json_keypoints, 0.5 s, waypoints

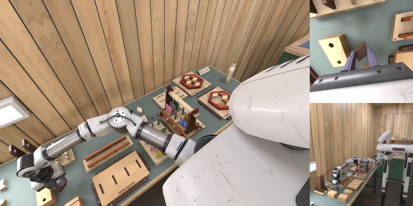R 628 502 62, 0 0 -100, 5 -100 1, 33. Base. Camera 185 235 809, 58 -38 -72, -57 -82 -4
{"arm": {"points": [627.7, 502.2, 182.3, 626.9, 528.0, 62.2, 629.6, 475.2, 62.4]}, "base": [0.0, 0.0, 0.000]}

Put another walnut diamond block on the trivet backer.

{"arm": {"points": [616.4, 387.6, 303.8, 615.7, 409.5, 183.9, 617.5, 366.5, 183.8]}, "base": [0.0, -0.2, 0.000]}
